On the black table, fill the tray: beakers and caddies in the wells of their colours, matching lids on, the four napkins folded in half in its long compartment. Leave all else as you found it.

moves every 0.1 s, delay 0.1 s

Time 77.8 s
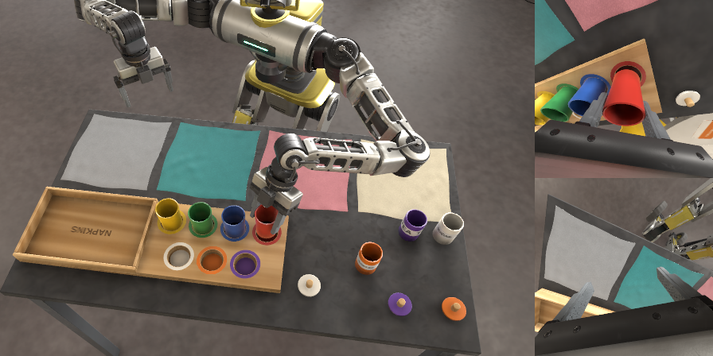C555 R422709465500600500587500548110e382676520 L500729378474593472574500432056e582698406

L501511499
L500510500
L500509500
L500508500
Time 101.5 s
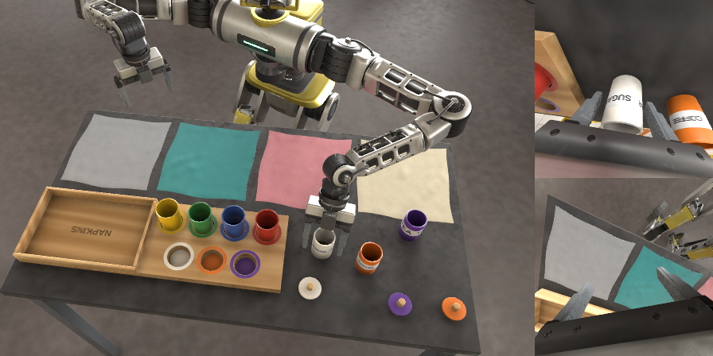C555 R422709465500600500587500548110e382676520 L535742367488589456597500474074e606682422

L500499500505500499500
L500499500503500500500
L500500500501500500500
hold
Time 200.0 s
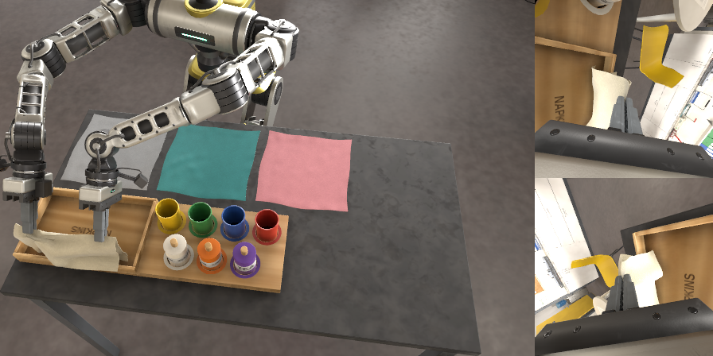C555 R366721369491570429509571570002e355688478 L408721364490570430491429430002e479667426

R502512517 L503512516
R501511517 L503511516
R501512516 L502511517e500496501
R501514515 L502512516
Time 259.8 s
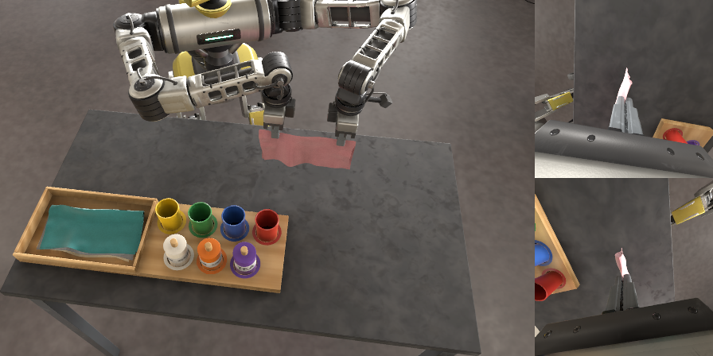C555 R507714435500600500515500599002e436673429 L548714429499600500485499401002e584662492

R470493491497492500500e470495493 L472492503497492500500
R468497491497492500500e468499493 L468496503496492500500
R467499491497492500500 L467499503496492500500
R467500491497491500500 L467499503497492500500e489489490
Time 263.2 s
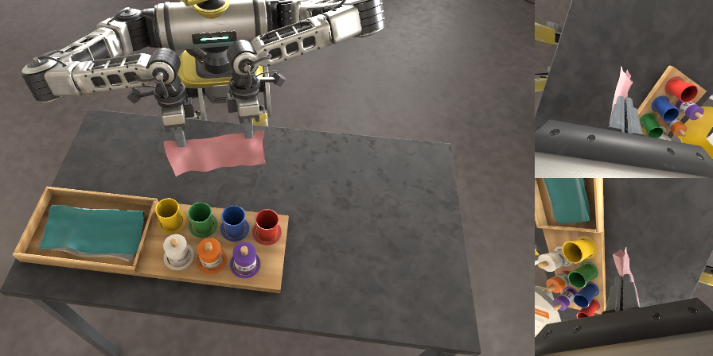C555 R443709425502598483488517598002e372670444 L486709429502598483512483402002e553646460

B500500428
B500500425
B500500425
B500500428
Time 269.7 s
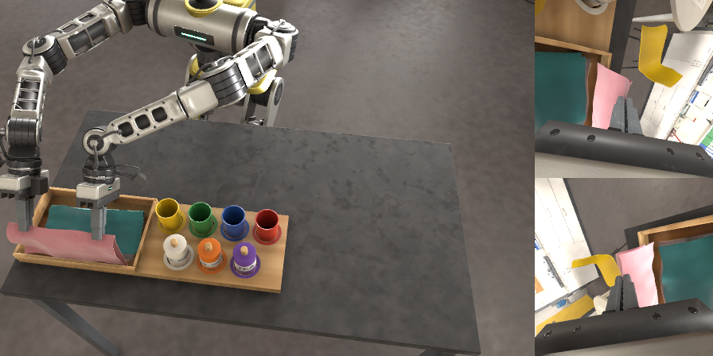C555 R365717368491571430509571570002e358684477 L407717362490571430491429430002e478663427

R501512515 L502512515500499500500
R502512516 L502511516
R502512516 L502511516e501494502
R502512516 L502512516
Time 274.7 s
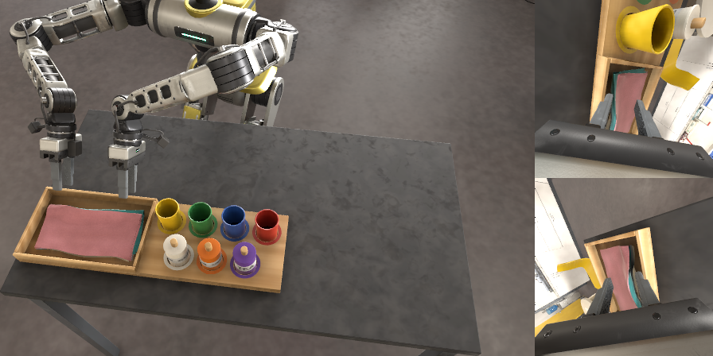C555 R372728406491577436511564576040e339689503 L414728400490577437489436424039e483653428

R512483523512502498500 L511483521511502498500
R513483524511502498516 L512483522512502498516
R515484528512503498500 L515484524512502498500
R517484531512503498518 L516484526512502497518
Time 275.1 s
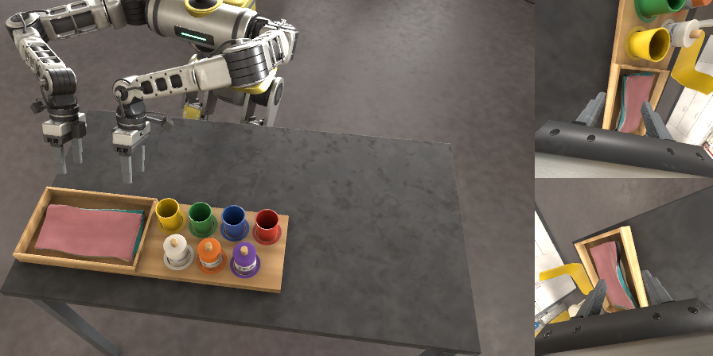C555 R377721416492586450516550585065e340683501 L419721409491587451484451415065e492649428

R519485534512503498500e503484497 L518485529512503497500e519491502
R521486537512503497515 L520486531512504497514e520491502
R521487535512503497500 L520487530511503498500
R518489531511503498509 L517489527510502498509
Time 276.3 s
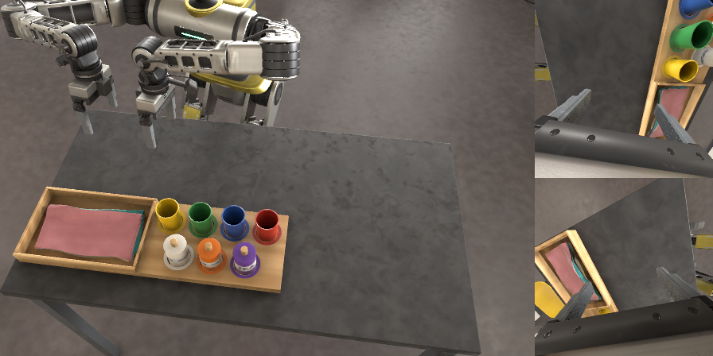C555 R394709445496598483527518595110e342673498 L435709433495598483474482405110e507645428

hold
hold
R500500500
hold
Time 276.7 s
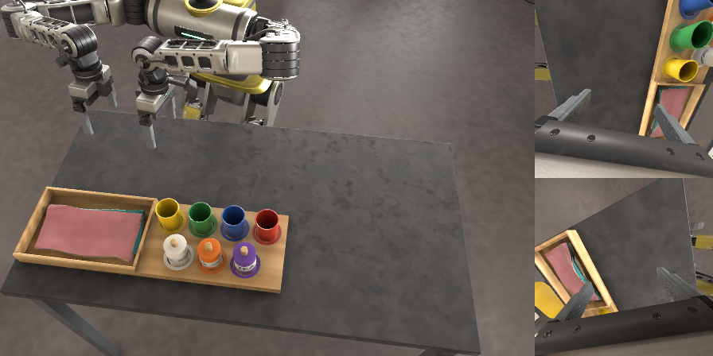C555 R394709445495598483527518595110e342673498 L435709433495598483474482405110e507645428

hold
hold
hold
hold
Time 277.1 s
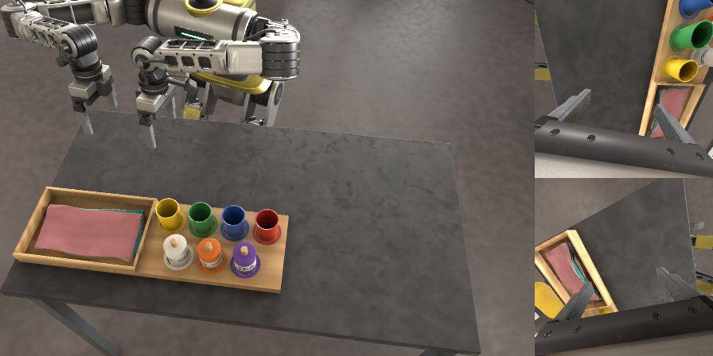C555 R394709445495598483527518595110e342673498 L435709433495598483474482405110e507645428

done
